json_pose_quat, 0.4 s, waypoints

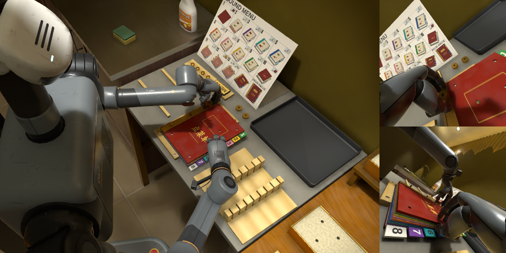R 425 260 41, 7 64 -77, 8 76 64, 12, tips 16 32 123, 25 61 125, 6 61 124, -14 61 121. L 451 466 53, -1 1 -100, -85 -53 0, 34, tips 16 -21 124, 26 -72 124, 6 -72 125, -13 -40 67. Base. Camera 261 -396 1042, 8 61 -79, 99 -13 -1
{"right": {"position": [0.425, 0.260, 0.041], "rotation": [0.020, 0.050, 0.939, 0.340], "gripper": 0.012, "thumb": [0.016, 0.032, 0.123], "index": [0.025, 0.061, 0.125], "middle": [0.006, 0.061, 0.124], "ring": [-0.014, 0.061, 0.121]}, "left": {"position": [0.451, 0.466, 0.053], "rotation": [0.001, -0.874, 0.486, 0.005], "gripper": 0.034, "thumb": [0.016, -0.021, 0.124], "index": [0.026, -0.072, 0.124], "middle": [0.006, -0.072, 0.125], "ring": [-0.013, -0.040, 0.067]}, "base": [0.000, 0.000, 0.000]}

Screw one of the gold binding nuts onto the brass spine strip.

{"right": {"position": [0.424, 0.262, 0.041], "gripper": 0.009, "thumb": [0.018, 0.035, 0.124], "index": [0.025, 0.062, 0.125], "middle": [0.006, 0.060, 0.124], "ring": [-0.013, 0.061, 0.121]}, "left": {"position": [0.477, 0.484, 0.053], "rotation": [0.000, -0.708, 0.706, 0.004], "gripper": 0.035, "thumb": [0.017, -0.020, 0.123], "ring": [-0.013, -0.041, 0.066]}}
